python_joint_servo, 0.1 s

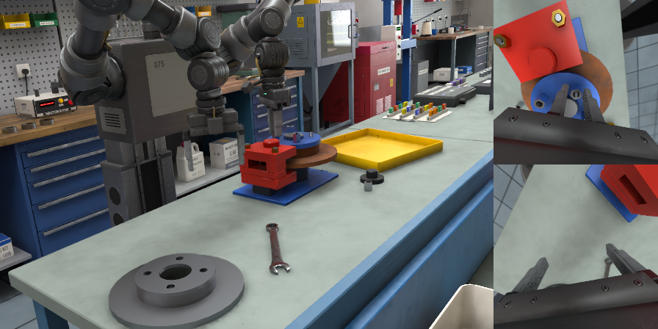R joints 128 19 -125 127 -53 17 -131, 419 -160 140, 0 -1 -100, 59 80 -1, 110. L joints 132 12 -122 130 -48 18 -97, 387 114 154, 0 0 -100, -87 50 0, 28. Torso joints 711. Base. Camera 1211 -940 459, -64 71 -29, 76 65 -7
right.servo_j([2.238, 0.331, -2.182, 2.223, -0.922, 0.298, -2.285])
right.gripper.move(0.110)
left.servo_j([2.299, 0.208, -2.138, 2.273, -0.830, 0.321, -1.689])
left.gripper.move(0.028)
torso.move(0.711)
base.move(0.000, 0.000, 0.000)

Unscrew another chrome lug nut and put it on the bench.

right.servo_j([2.241, 0.331, -2.180, 2.223, -0.923, 0.302, -2.284])
left.servo_j([2.304, 0.209, -2.136, 2.275, -0.830, 0.327, -2.176])
torso.move(0.709)
